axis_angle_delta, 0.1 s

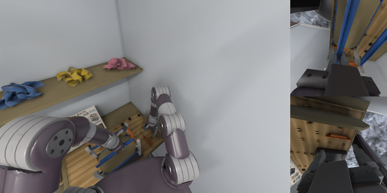R 388 -191 159, -11 19 -98, -76 -65 -4, 91. L 281 35 334, 9 -25 -96, 94 34 0, 15. Base. Camera 20 -28 988, 69 -23 -69, -32 -95 0

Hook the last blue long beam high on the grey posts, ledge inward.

right position: 0.1 -1.2 -4.4; rotation: -0.04 0.09 -0.99 15.5
left position: -0.5 -0.1 -0.7; rotation: 0.48 0.64 0.60 0.5; gripper: 0.0
